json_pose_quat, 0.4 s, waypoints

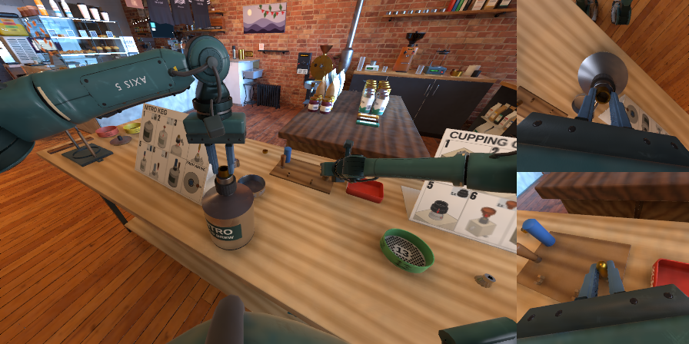R 631 -369 55, 76 -14 -63, -17 -99 1, 17. L 446 23 241, 0 -1 -100, 16 99 -1, 25. Base. Head -8 37. Camera 115 -13 473, 79 -11 -60, -14 -99 0
{"right": {"position": [0.631, -0.369, 0.055], "rotation": [0.043, 0.900, -0.074, 0.427], "gripper": 0.017}, "left": {"position": [0.446, 0.023, 0.241], "rotation": [0.001, -0.080, -0.997, 0.003], "gripper": 0.025}, "base": [0.000, 0.000, 0.000], "head": [-0.138, 0.649]}

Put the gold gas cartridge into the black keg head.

{"right": {"position": [0.631, -0.368, 0.056], "gripper": 0.009}, "left": {"position": [0.446, 0.024, 0.240], "rotation": [0.000, -0.113, -0.994, 0.003], "gripper": 0.036}}
